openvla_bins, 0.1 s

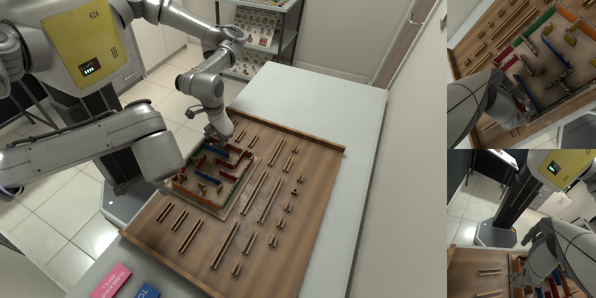R -177 86 638, 3 65 76, -51 -64 57, 42, tips 12 10 134, 16 91 136, 7 47 80, -11 44 71. L -41 -32 865, -37 34 87, -79 -61 -10, 13, tips 15 -32 134, 16 -74 136, 7 -47 71, -11 -46 63. Base. Camera 698, -3 -65 -76

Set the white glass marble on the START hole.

128 128 128 128 128 128 103 128 128 128 128 128 128 128 128 128 128 128 128 130 115 120 123 134 123 28 128 128 128 128 128 128 128 127 126 128 128 130 128 128 128
